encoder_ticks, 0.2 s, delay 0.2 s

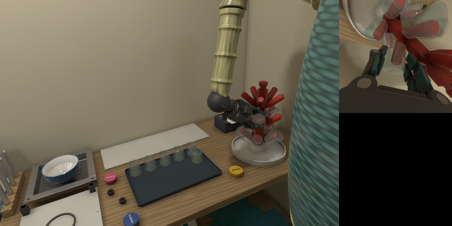R joints 120 15 11 124 -79 -71 -110, 472 -388 212, -31 -76 -57, 26 -64 72, 50. Torso joints 819. Camera 72 430 673, 70 -58 -42, -67 -74 -9
3409,2224,2175,3464,1146,1235,798,50,819

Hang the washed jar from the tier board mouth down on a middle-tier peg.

3394,2226,2170,3454,1133,1241,802,41,819
